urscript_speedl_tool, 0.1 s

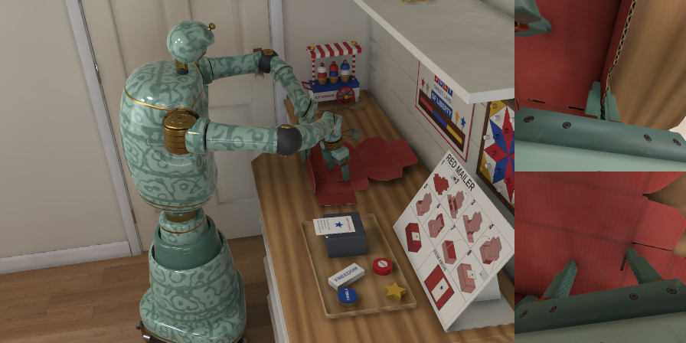R 212 1047 1638, 15 98 11, 48 2 -88, 80. L 102 1042 1737, -3 100 0, -100 -3 -8, 3. Base. Camera 1072, -4 53 85, 100 8 0

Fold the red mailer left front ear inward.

speedl(in_tool([-0.017, 0.000, 0.039, 0.00, 0.00, 0.00]), a=5) # right
rq_move(70) # right
speedl(in_tool([0.000, 0.000, 0.000, 0.00, 0.00, 0.00]), a=5) # left
rq_move(255) # left
set_base([0.000, 0.000, 0.00])
